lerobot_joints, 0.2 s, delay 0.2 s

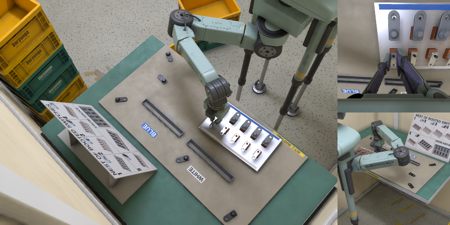R joints 61 99 -74 127 -73 97 -113, 588 27 59, 0 0 -100, -3 100 0, 14. Torso joints 617. Base. Camera 1084 375 1376, -27 -35 -90, -68 73 -8
{"j1.pos": 60.9, "j2.pos": 98.5, "j3.pos": -73.9, "j4.pos": 127.5, "j5.pos": -73.2, "j6.pos": 97.1, "j7.pos": -112.6, "grip.pos": 12, "t1.pos": 617.0, "forward.pos": 0.0, "left.pos": 0.0, "turn_left.pos": 0.0}

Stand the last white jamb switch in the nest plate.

{"j1.pos": 60.8, "j2.pos": 98.2, "j3.pos": -74.6, "j4.pos": 127.4, "j5.pos": -73.8, "j6.pos": 96.9, "j7.pos": -112.8, "grip.pos": 24, "t1.pos": 616.7, "forward.pos": -0.1, "left.pos": -0.1, "turn_left.pos": 0.0}
